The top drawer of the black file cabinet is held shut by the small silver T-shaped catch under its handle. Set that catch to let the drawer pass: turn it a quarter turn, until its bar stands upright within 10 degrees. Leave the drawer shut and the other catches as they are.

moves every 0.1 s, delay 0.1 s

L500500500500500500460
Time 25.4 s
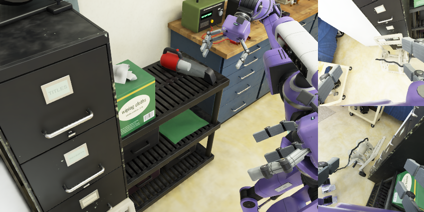C542 R555649478452563439417491556128e629646578 L548623342425565511545539580128e631653306

L492503504505500499460
L480509510512500497460
L469515514517499496500
L462518517518499496500
L459519519518500497460e490498499
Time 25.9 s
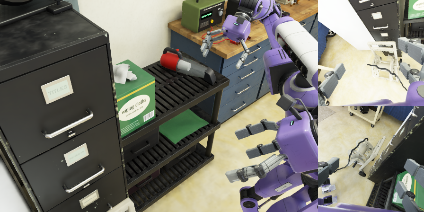C542 R555649478452563439417491556128e629646578 L536629348428565525546518587100e629652306

L456520520518500497460e486498498
L455520521519499497460
L454520522519499497465
L454521521518499497500
L454521521518499497500
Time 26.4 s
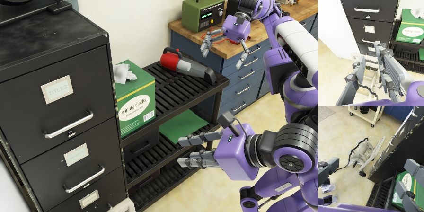C542 R555649478452563439417491556128e629645578 L511640360433558546545483588028e620648305

L454521521518499497500
L454520521518499497500e471493502
L454520521519499496500
L454520521519499497500
L454521521518499497500
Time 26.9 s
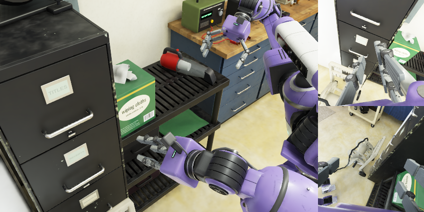C542 R555649478452563439417491556128e629646578 L488650371436546562542453578028e607643307

L454520521518499497500
L454520521518499497500
L453521520518499496500
L453521520518498496500
L453520521518498497500
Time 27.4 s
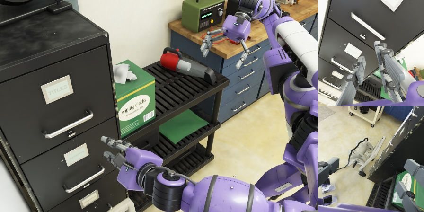C542 R555649478452563439418491556128e629645578 L463662383439528574536427557028e585639313

L454519521518498497500e452514521
L456519521519499497500
L460516520519499497500
L464514518519498496500
L475508513514498498500
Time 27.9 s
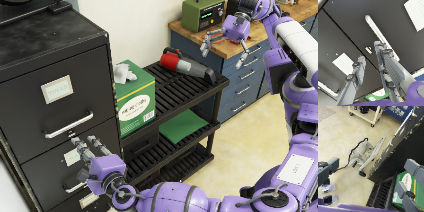C542 R555649478452563439418491556128e629646578 L439672394439506579529409529028e559648325

hold
L499498501
hold
hold
L499501500
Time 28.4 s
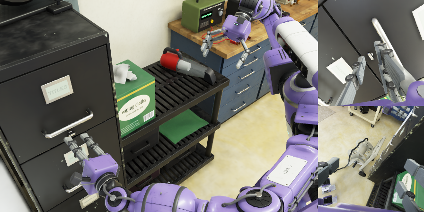C542 R555649478452562439417491556128e629646578 L435673396438500578527406521028e553654329

hold
L499500500
hold
hold
L499500501501500499500
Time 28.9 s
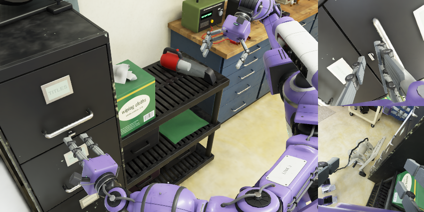C542 R555649478452563439417491556128e629646578 L435674396438500578527406521028e553655329

L494502506503500496500
L490504512505500494500
L488503515505500494500
L487502515505500493500
L489501512506500493500
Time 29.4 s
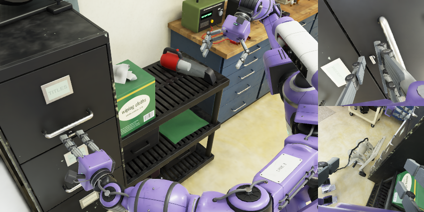C542 R555649478452563439417491556128e629646578 L430675402438500578517402514028e548656334

L493501509505500494500
L497501505503500496500
L499499501
hold
L500500500
hold
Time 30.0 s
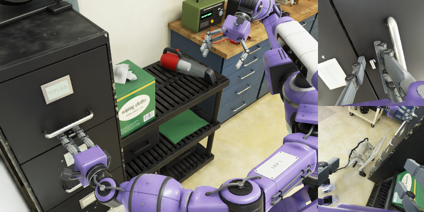C542 R555649478452563439417491556128e629646578 L428675405438500578511401509028e546656336

hold
hold
L501500500
hold
hold
hold
L500500500500500500478
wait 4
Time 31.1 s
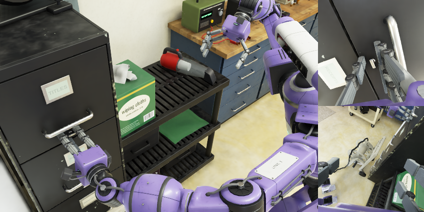C542 R555649478452563439417491556128e629646578 L428675405438500578511401509023e546656336

hold
hold
hold
L500500499497500503500
L500500499492500509497
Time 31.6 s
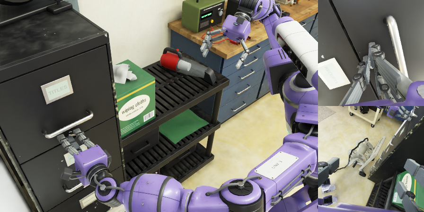C542 R555649478452563439417491556128e629646578 L428675405438500579513401510006e546656336

L501499499489500514500
L501499500488500515500e501500499
L501499500488500515500
L501499500488500515500
L502499500488500515500
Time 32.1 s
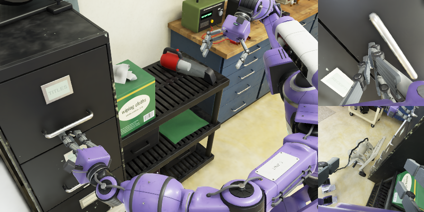C542 R555649478452563439417491556128e629645578 L428674405438500578536411529005e546657336

L502499501488500515500
L502500501488500515500
L502500501488501515500
L502500501488501515500
L502501501488500515500
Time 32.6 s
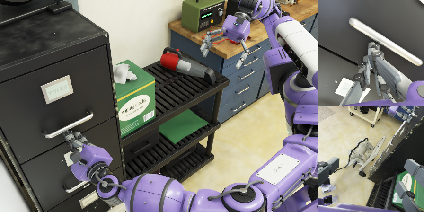C542 R555649478452563439417491556128e629645578 L428673405438500578559434547004e547659335

L503501501488500515500
L503501501487501515500e500500499
L502502502487501515500
L502502501488500515500
L502502501488500515500
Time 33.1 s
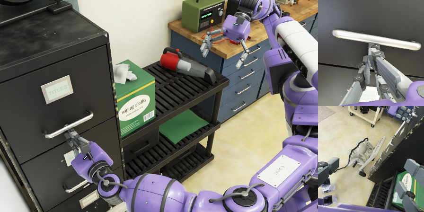C542 R555649478452562439417491556128e629646578 L429673406438500578574466559006e547660334

L502502501487501515500
L501502501489501512504
hold
hold
hold
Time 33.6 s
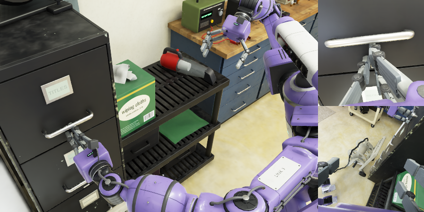C542 R555649478452562439417491556128e629646578 L430673406438500578578490562007e548662333

hold
hold
hold
L500502500500500500533
hold
L500499500
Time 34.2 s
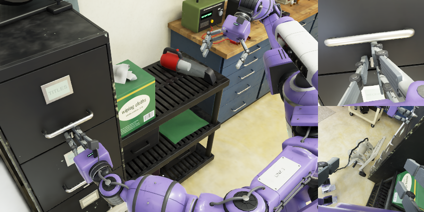C542 R555649478452563439417491556128e629646578 L430674406438500578578490562022e548663333

hold
hold
hold
L503501495
L511501486
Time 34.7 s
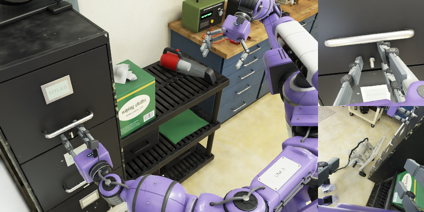C542 R555649478452563439417491556128e629646578 L430673406438500578578490562040e548662332

L520501475
L528501466
L529502465e530491476
L525502469
L516501480
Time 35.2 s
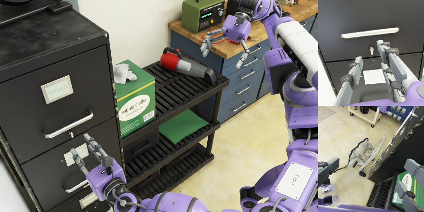C542 R555649478452562439417491556128e629646579 L443674389438500578578490562040e562659321

L507501492
hold
hold
L499500500
hold
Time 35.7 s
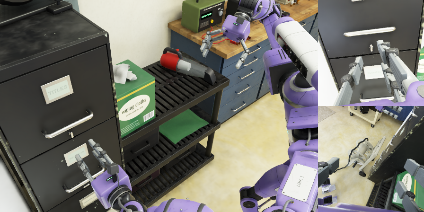C542 R555649478452563439417491556128e629646578 L445674387438500578578490562040e564659319

hold
hold
hold
hold
hold
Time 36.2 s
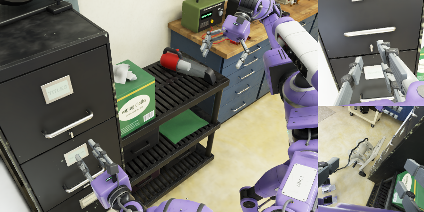C542 R555649478452563439417491556128e629646578 L445674387438500579578490562040e564659319

hold
hold
hold
hold
hold
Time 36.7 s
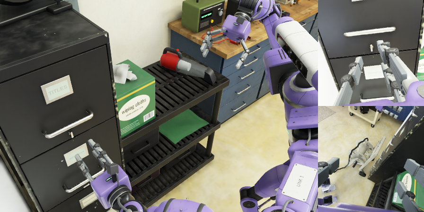C542 R555649478452563439417491556128e629646578 L445674387438500579578490562040e564659319

done
